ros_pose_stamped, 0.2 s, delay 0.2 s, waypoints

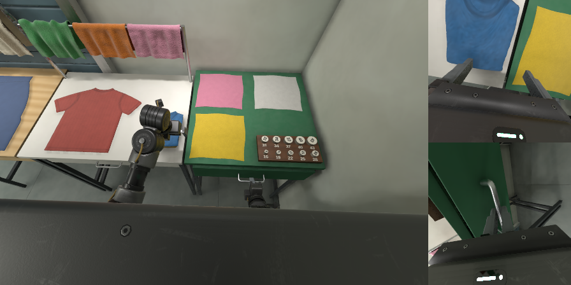R 369 -166 714, 80 0 -61, -61 0 -80, 10. L 506 195 903, 29 0 -96, 0 -100 0, 110. Base. Camera 116 2 1563, 47 2 -88, 4 -100 0
right_pose: {position: {x: 0.3687, y: -0.1664, z: 0.7139}, orientation: {x: -0.632, y: 0.635, z: -0.315, w: 0.313}}
right_gripper: {position: 0.0096}
left_pose: {position: {x: 0.5064, y: 0.1954, z: 0.9027}, orientation: {x: -0.989, y: 0.000, z: -0.148, w: 0.000}}
left_gripper: {position: 0.1100}
base: {forward: 0.0000, left: 0.0000, turn_left: 0.000}

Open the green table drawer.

right_pose: {position: {x: 0.2963, y: -0.1648, z: 0.7109}, orientation: {x: -0.631, y: 0.639, z: -0.313, w: 0.309}}
right_gripper: {position: 0.0000}
left_pose: {position: {x: 0.5055, y: 0.1955, z: 0.9032}, orientation: {x: -0.990, y: 0.000, z: -0.143, w: 0.001}}
base: {forward: -0.0006, left: 0.0000, turn_left: -0.001}
